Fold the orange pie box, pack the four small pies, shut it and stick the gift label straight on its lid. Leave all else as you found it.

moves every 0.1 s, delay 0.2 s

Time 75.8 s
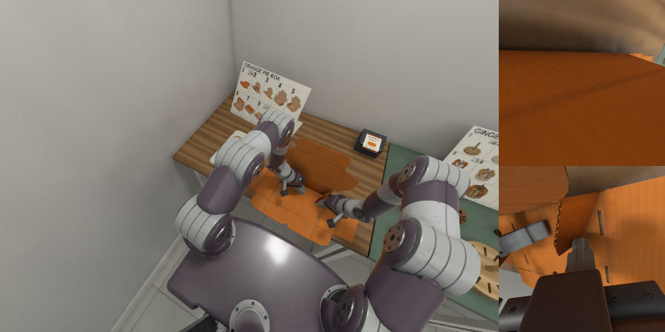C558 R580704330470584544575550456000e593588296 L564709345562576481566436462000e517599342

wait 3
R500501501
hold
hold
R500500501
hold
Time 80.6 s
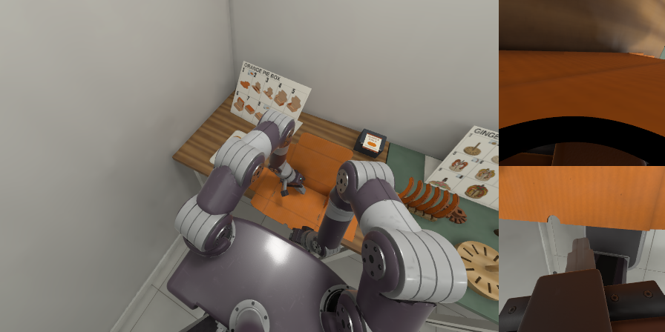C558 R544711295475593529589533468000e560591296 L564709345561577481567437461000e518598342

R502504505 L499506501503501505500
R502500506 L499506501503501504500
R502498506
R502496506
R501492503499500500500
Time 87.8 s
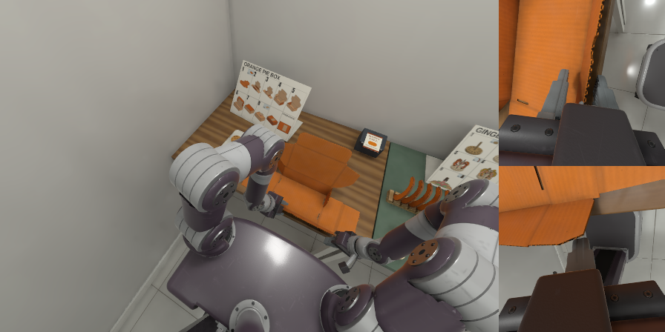C558 R578703288468590528578542455000e604583278 L536704322558580516457546423036e506589316

hold
L499500500500500500484
hold
hold
hold
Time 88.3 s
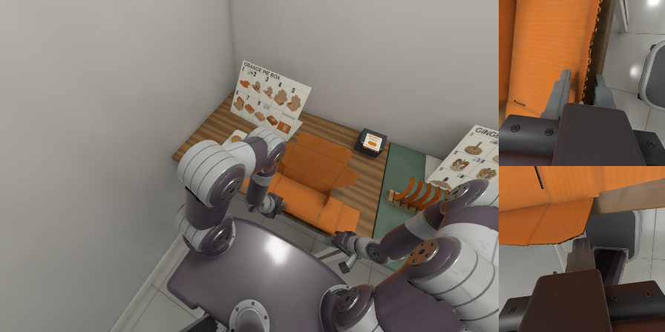C558 R578704288468590528578542455000e604583278 L537706323558579517458548423019e507592318

L499499499501500500480
hold
hold
hold
hold
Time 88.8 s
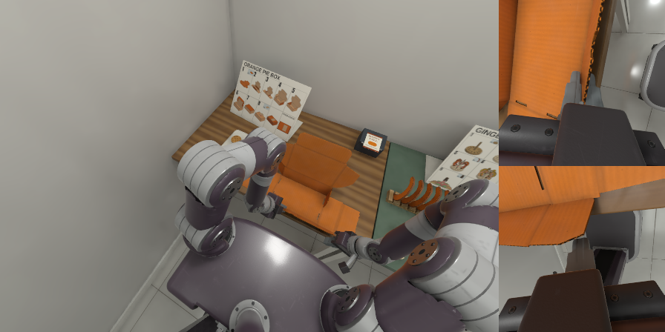C558 R578704288468590528578542455000e604583278 L537706323558579518458548423007e507592318

hold
L499500499499500501500
L500500499496500502500
L500500500493500504500
L500500501490500505500
R500499500 L501500502488500507500
R503495505 L501500502486500507500
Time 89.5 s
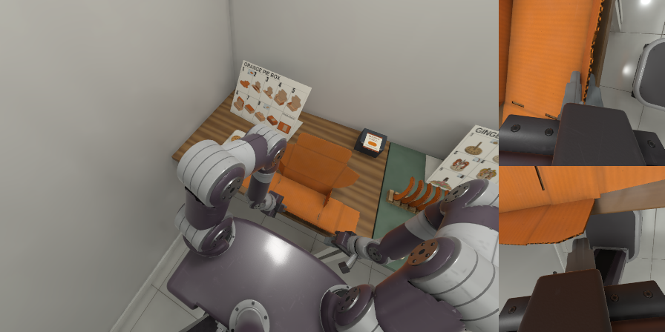C558 R578704288468590528578542455000e604583278 L537706323555583512456540420007e508590319

R506492512500499500500 L501500502486500507500
R510493519500498500500 L501500502486500507500
R514494523 L501500503487500507500
R513498526500499500500 L501500502489500506500
R509501529 L500500502492500504500
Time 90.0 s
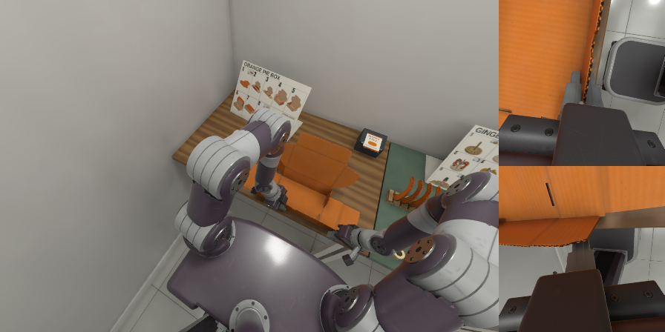C558 R583701295467590528579542456000e603580281 L538706324542590489452512413007e510585327

R501501531 L499500500496500502500
R493500530 L499500499
R489498530
R487498529
R481498521499499501500 L499500499499501500500
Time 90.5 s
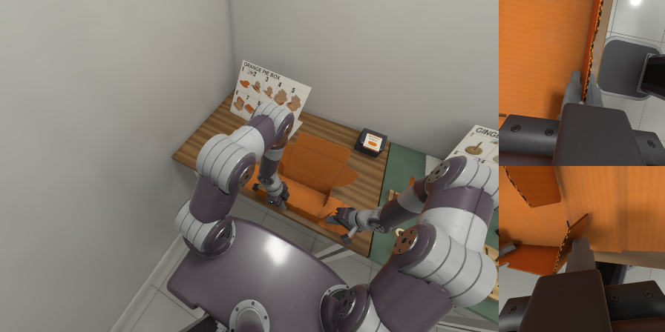C558 R584701311467591527580542456000e599580289 L538706325538591481453501412007e512584332

R474499512497498502500
R470499500496498503500
R470498491496498503500
R475497488
R482497490
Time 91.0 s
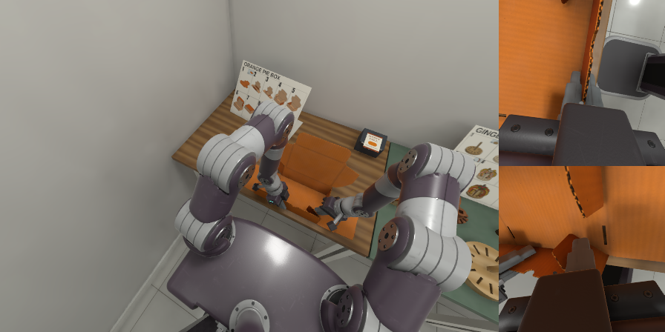C558 R571701318464591522579542456000e588580297 L538706325537591481452501412007e512584332

R490498493
R495499495
R497500497499499501500
R499500497
R508500501501501500500
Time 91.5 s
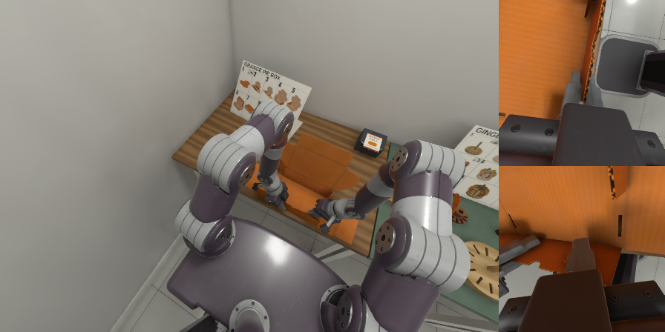C558 R565700316464591521580542456000e583579298 L537706324537591479450501414007e512584333

R520501503503502499500
R533501502505502498500 L501500500
R541501500505502498500
R542499492506503499500
R540497486507504500500
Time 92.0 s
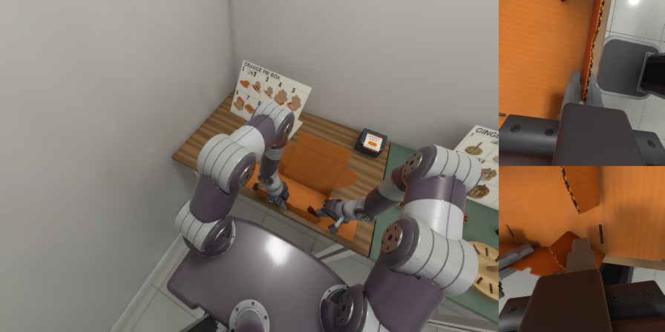C558 R576700317466590526579543457000e590580295 L538706325538591480452501412007e513584332

R541495488511505501500
R543494492514506502500
R544497492513506502500
R544501490511506502500
R542505487509505502500
